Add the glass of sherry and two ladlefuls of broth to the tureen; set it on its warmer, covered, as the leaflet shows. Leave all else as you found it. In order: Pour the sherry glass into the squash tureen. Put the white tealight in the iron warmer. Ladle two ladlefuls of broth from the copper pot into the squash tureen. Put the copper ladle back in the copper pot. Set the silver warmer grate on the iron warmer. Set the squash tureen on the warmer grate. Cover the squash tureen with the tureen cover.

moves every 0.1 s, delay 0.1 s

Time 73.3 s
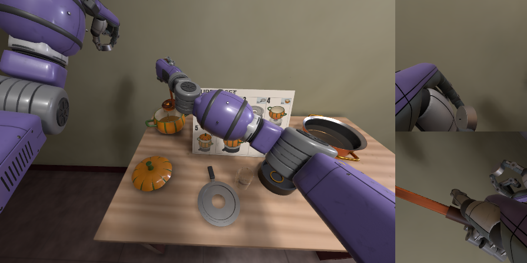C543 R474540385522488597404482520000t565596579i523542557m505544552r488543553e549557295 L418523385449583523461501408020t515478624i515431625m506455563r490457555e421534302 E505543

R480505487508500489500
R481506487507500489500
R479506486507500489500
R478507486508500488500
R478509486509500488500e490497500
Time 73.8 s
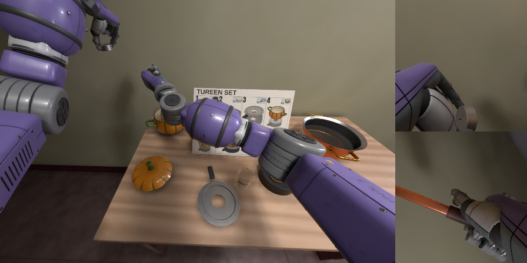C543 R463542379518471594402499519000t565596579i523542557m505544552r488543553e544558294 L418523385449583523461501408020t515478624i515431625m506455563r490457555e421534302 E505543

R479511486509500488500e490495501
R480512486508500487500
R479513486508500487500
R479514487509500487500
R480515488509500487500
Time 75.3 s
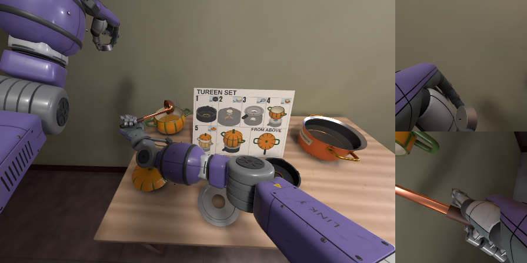C543 R432571358475429566426558535000t564596579i523542557m505544552r488543552e524571285 L418523385449583523461501408020t515478624i515431625m506455563r490457555e421534302 E505543

R495516497506500491500e494505495
R498510499504500494500e496503496
R499505499e499502498
Re500501499
hold
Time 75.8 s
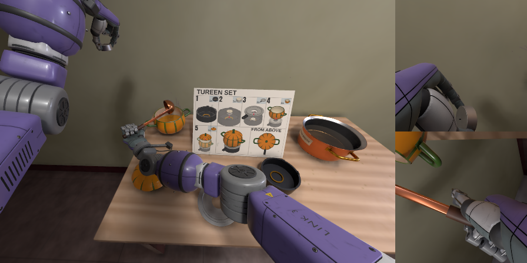C543 R429579356465427559435564541000t564596579i523542557m505544552r488543552e521575282 L418523385449583523461501408020t515478624i515431625m506455563r490457555e421534302 E505543

hold
hold
hold
R501496501500500501500
R502491502498500503500
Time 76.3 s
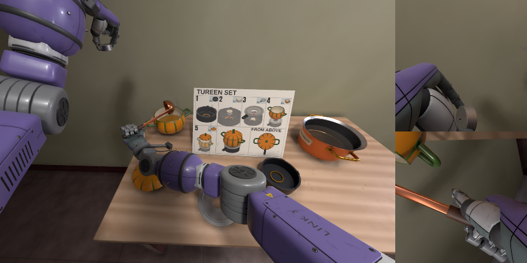C543 R429579356465428559435564540000t564596579i523542557m505544552r488543552e522575282 L418523385449583523461501408020t515478624i515431625m506455563r490457555e421534302 E505543

R504484503496500507500
R506479504494500510500
R509474506492500513500
R511470507491500514500
R514468508491500515500e513489510
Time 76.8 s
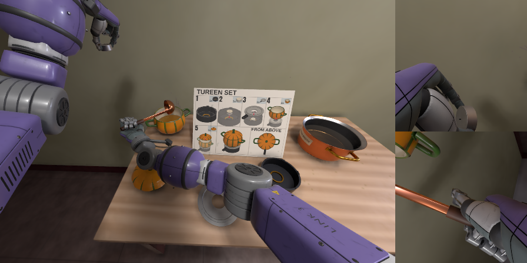C543 R432569358478430568424556533000t564596579i523542557m505544552r488543552e526574284 L418523385449583523461501408020t515478624i515431625m506455563r490457555e421534302 E505543

R517466510491500515500e515483514
R518464511491500514500e516479515
R520463511492500514500e517476515
R523461510493501514500e518478513
R525459508494501514500e517486509
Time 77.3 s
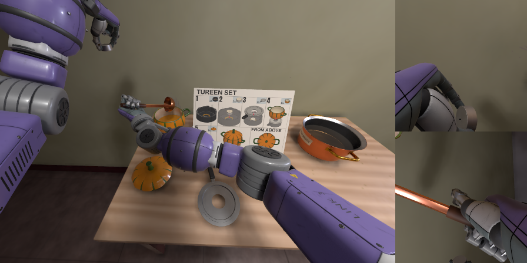C543 R442552364495439579412539525000t564596579i523542557m505544552r488543552e533565291 L418523385449583523461501408020t515478624i515431625m506455563r490457555e421534302 E505543

R527456507494502514500
R528454507495502514500
R530455506495502514500
R532455506495503514500
R533457505495503513500
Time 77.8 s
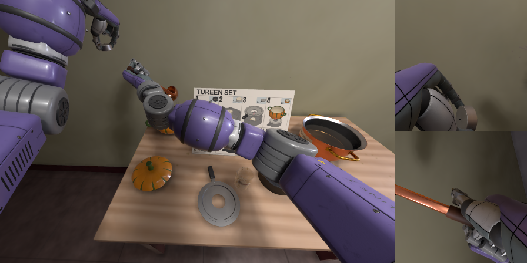C543 R458528368513451586404517524000t564596579i523542557m505544552r488543552e543558295 L418523385449583523461501408020t515478624i515431625m506455563r490457555e421534302 E505543

R535458505494503514500e517484504
R536460504494504514500e515483504
R538460504494504514500e514484503
R540462503494504514500e515485502
R541464501494505514500e514486501
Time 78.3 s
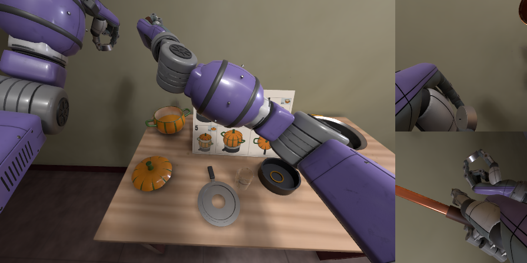C543 R478506371529467590405495529000t564596579i523542557m505544552r488543552e551549297 L418523385449583523461501408020t515478624i515431625m506455563r490457555e421534302 E505543

R543466500494505514500e515486500
R545469499494505514500e517488499
R546471496494506514500e516488499
R547475495494507513500e516488498
R548478493495507512500
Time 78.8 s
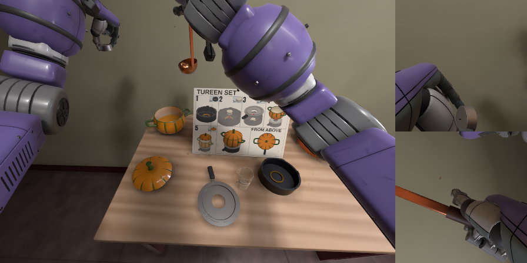C543 R502490371544488589412475540000t564596579i523542557m505544552r488543552e560541297 L418523385449583523461501408020t515478624i515431625m506455563r490457555e421534302 E505543

R550481490495507511500
R549486488495507509500
R548489486496507507500
R547493483497507506500
R545497480498507504500
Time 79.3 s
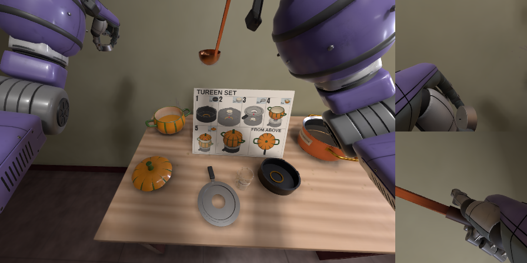C543 R530481365555505583423465553000t564596579i523542557m505544552r488543552e571538294 L418523385449583523461501408020t515478624i515431625m506455563r490457555e421534302 E505543

R545501479499507502500
R545505479500507501500e531506484
R545509480500507500500
R546511480500508500500 Lt502488497
R546514482500507501500
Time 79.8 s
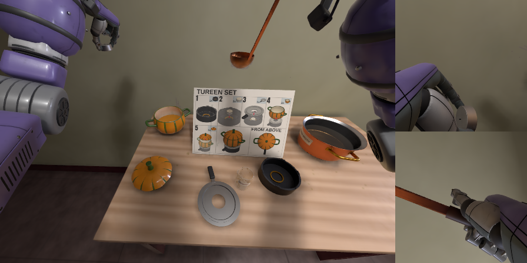C543 R555483353565508576431463563000t564596579i523542557m505544552r488543552e587540286 L418523385449583523461501408020t515478624i515431625m506455563r490457555e421534302 E505543

R547518483500507501500
R547520484500507500500
R545520486500506500500
R546522488500506500500
R546524489500506500500
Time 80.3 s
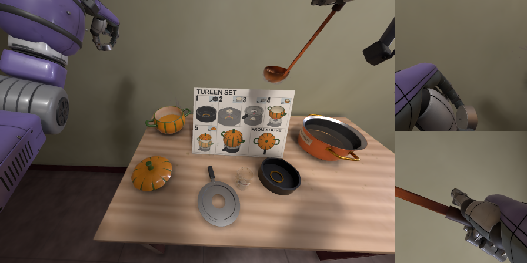C543 R581493344574508567440463571000t564596579i523542557m505544552r488543552e604549269 L418523385449583523461501408020t516478624i515431625m506455563r490457555e421534302 E505543

R546525491500505501500
R546526492500505501500e522506452
R546526493500505500500 Lt500488498
R545526494500505500500
R545527496500505501500
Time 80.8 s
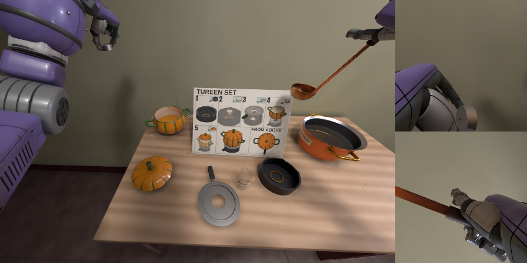C543 R606506339580508560446463576000t564596579i523542557m505544552r488543552e617554244 L418523385449583523461501408020t516478624i515431625m506455563r490457555e421534302 E505543

R545528498500505501500
R545528499500505500500
R545528499500505500500
R545529500500504500500
R544529502500504500500
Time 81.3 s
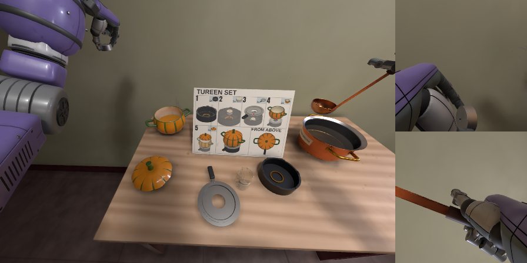C543 R631521337584508553453463580000t564596579i523542557m505544552r488543552e619557227 L418523385449583523461501408020t516478624i515431625m506455563r490457555e421534302 E505543

R544529503500504500500
R542529503501504500500
R536532501502504501500
R527534498503503500500
R516537495504501500500
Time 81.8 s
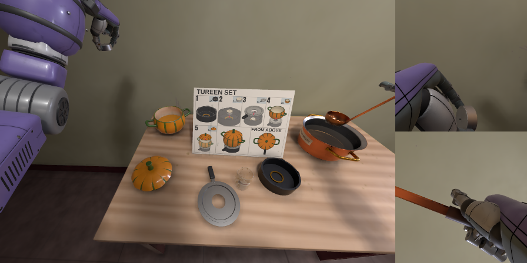C543 R654538338588508547459462583000t564596579i523542557m505544552r488543552e616566226 L418523385449583523461501408020t516478624i515431625m506455563r490457555e421534302 E505543

R507539492505501500500
R502539491506501499500
R500538491506500499500
R499535493505500500500
R499532496
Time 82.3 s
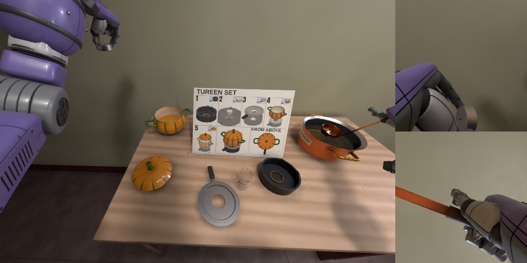C543 R659561334588502547459455579000t564596579i523542557m505544552r488543552e599590225 L418523385449583523461501408020t516478624i515431625m506455563r490457555e421534302 E505543

R499525498502501500500
R500520499
R500513500 Lt499488498
R500508500500500500500r500501498
R500504500
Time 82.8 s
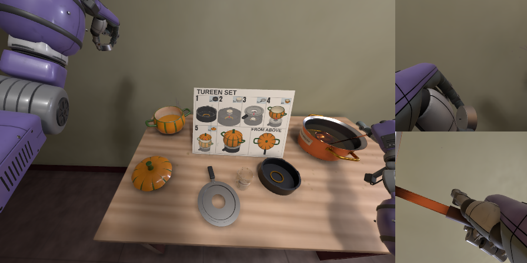C543 R659572333589501546460453578000t564596579i523542557m505544552r488543552e591596227 L418523385449583523461501408020t515478624i515431625m506455563r490457555e421534302 E505543

hold
hold
hold
hold
hold
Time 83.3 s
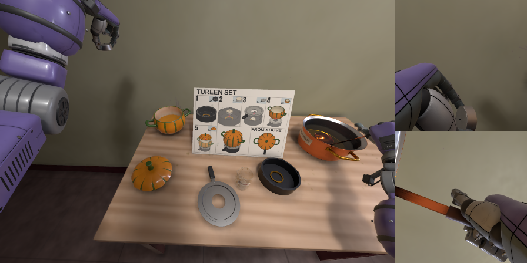C543 R659573333589501546460453579000t564596579i523542557m505544552r488543552e591596227 L418523385449583523461501408020t514478624i515431625m506455563r490457555e421534302 E505543

R500497500
R500495500
R500492500
R500489500
R500486500
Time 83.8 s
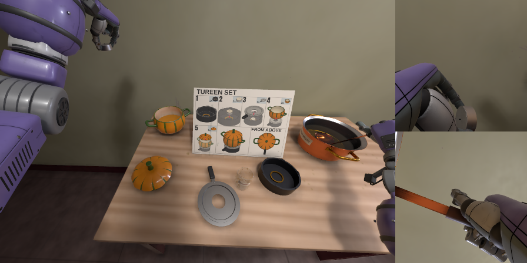C543 R659571333589501546460453579000t564596579i523542557m505544552r488543552e592595227 L418523385449583523461501408020t514478624i515431625m506455563r490457555e421534302 E505543

R500484500 Lt502488497
R500482500
R499481500
R499484499
R500487499
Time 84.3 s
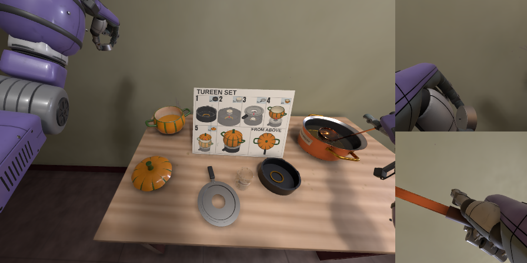C543 R659562333589501546460453579000t564596579i523542557m505543552r488543552e598591226 L418523385449583523461501408020t515478624i515431625m506455563r490457555e421534302 E505543

R500491500
R500494500
R500496500
hold
hold
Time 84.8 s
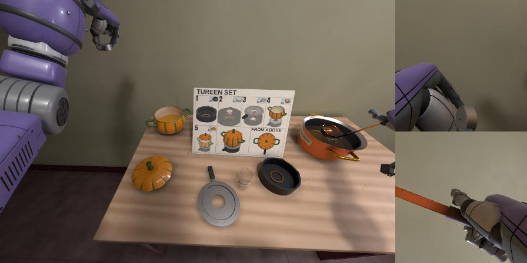C543 R659558333589501546460453579000t564596579i523542557m505543552r488543552e600588225 L418523385449583523461501408020t516478624i515431625m506455563r490457555e421534302 E505543

hold
hold
R500498500
R500496501
R500492502499500500500
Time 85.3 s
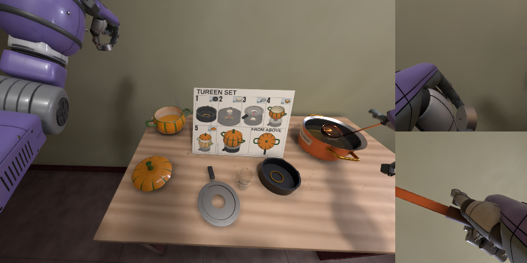C543 R659557333589501546460453579000t564596579i523542557m505543552r488543552e601588225 L418523385449583523461501408020t516478624i515431625m506455563r490457555e421534302 E505543

R500488503498500501500
R498484504498500500500
R497479506497500499500
R496475507496500500500
R493473506496499500500
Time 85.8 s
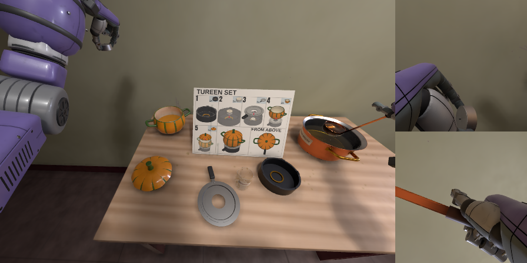C543 R658551335589503546459458581000t565596579i523542557m505543552r488543552e607581225 L418523385449583523461501408020t516478624i515431625m506455563r490457555e421534302 E505543

R490472505497499500500
R487473504497499501500
R482475502498498501500
R478477500499498501500
R474478499499497501500
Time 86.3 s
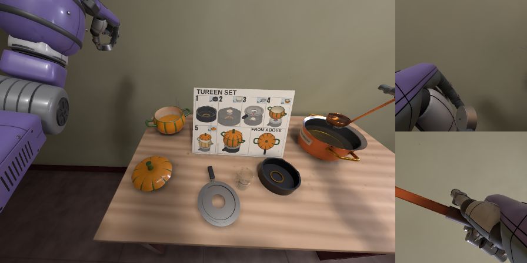C543 R651535338588506547458464583000t565596579i523542557m505543552r488543552e616565225 L418523385449583523461501408020t516478624i515431625m506455563r490457555e421534302 E505543

R470478498500497501500
R467478498500497501500
R465476499500497501500
R461473499501496501500
R460473499501496502500
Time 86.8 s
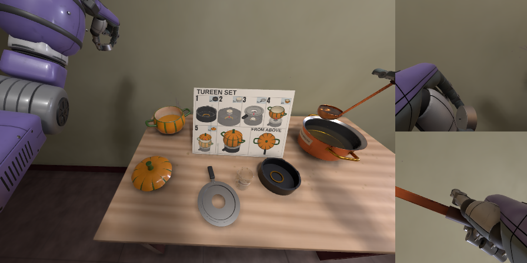C543 R635525337586507551454464581000t564596579i523542557m505543552r488543552e619558226 L418523385449583523461501408020t516478624i515431625m506455563r490457555e421534302 E505543

R459472500500496501500
R457472502500496501500
R457473503501495501500
R457473504501495501500
R457473505501495500500
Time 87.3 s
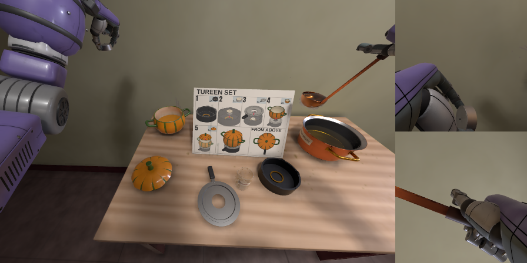C543 R610509338581509558448464577000t564596579i523542557m505543552r488543552e618552242 L418523385449583523461501408020t516478624i515431625m506455563r490457555e421534302 E505543

R456472506501495500500
R457474508501495501500
R456474509501495501500
R457476510501495500500
R456477511501495500500
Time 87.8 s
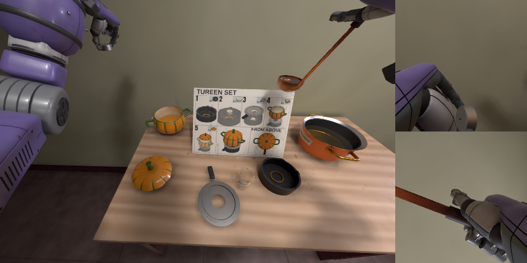C543 R586495343575509565441464572000t564596579i523542557m505543552r488543552e606548267 L418523385449583523461501408020t516478624i515431625m506455563r490457555e421534302 E505543

R456478512500494501500
R455479514500494501500
R456482516501494500500
R457484517501494500500
R455486518501493501500
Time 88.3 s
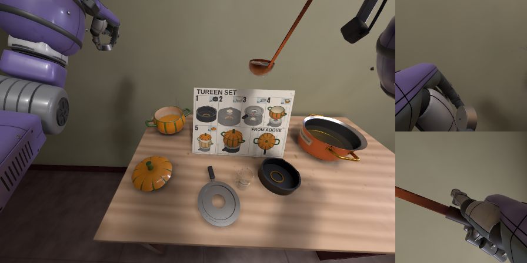C543 R561484351568509573434464566000t564596579i523542557m505543552r488543552e590540284 L418523385449583523461501408020t516478624i515431625m506455563r490457555e421534302 E505543

R454488520501493501500
R455493521501493501500
R456497523501492501500
R456501524501492501500
R458506524501492501500 Lt500488498
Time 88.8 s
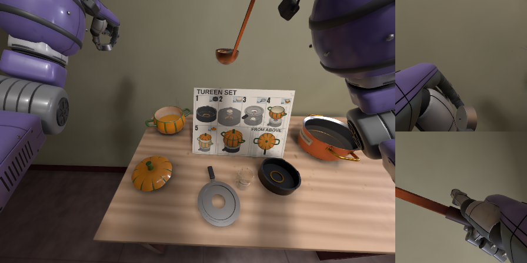C543 R536480363558509581426463557000t564596579i523542557m505543552r488543552e573536293 L418523385449583523461501408020t516478624i515431625m506455563r490457555e421534302 E505543

R459513524502492501500
R461519524502492501500
R463524523501491501500
R464528522501491501500
R466534521501492500500e486517501
